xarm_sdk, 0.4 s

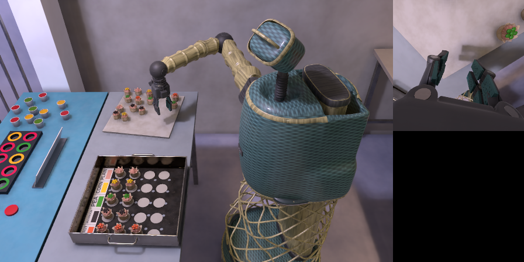R 490 -463 115, 1 1 -100, -95 -30 -1, 54. Base. Camera 530 1080 1261, -10 -75 -65, -98 18 -5
arm.set_servo_cartesian([490.2, -463.4, 114.6, -179.2, 0.3, -72.5])
arm.set_gripper_position(407)
base.move(0.0, 0.0, 0.0)

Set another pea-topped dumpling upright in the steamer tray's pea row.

arm.set_servo_cartesian([443.1, -551.7, 109.5, -179.4, 0.3, -88.2])
base.move(-0.1, 0.0, 0.0)
